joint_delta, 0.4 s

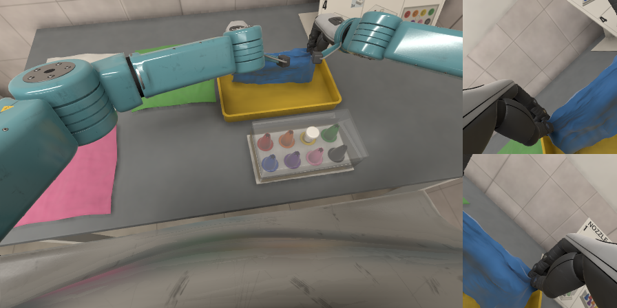R joints 68 59 -81 102 22 -47 70, 590 -304 109, 29 -1 -96, 96 -1 29, 0, tips 13 42 123, 22 48 125, 3 53 124. L joints 74 -7 -89 66 14 -73 84, 594 -98 110, 29 -1 -96, -96 1 -29, 0, tips 19 -38 123, 22 -51 126, 6 -45 123. Torso joints 334. Base. Head -9 66. Camera 118 -9 546, 40 -6 -91, -15 -99 0

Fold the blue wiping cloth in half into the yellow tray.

R456527507550440491547500t506527486i496478488m501492496 L474514483557466461530500t500472487i496522489m498507496 B500500500 E500500
